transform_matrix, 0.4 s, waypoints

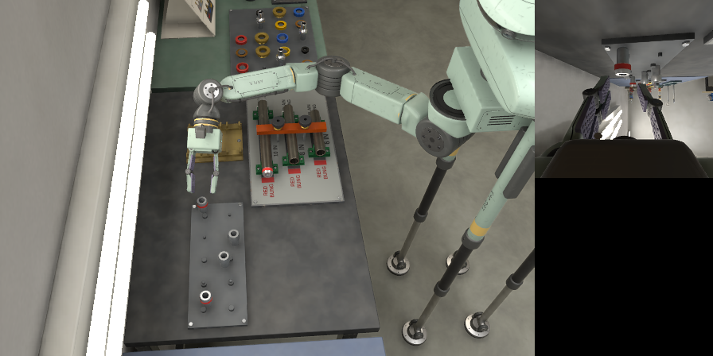R 842 40 77, 11 86 -50, -99 12 0, 44. Base. Camera 717 838 1165, -3 -60 -80, -100 6 -1
matrix: -0.065 -0.992 0.106 0.842 -0.498 0.124 0.858 0.040 -0.865 0.003 -0.502 0.077; gripper: 0.044
base: 0.000 0.000 0.000

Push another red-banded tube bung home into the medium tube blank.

matrix: -0.066 -0.991 0.115 0.845 -0.497 0.133 0.857 0.044 -0.865 0.000 -0.502 0.044
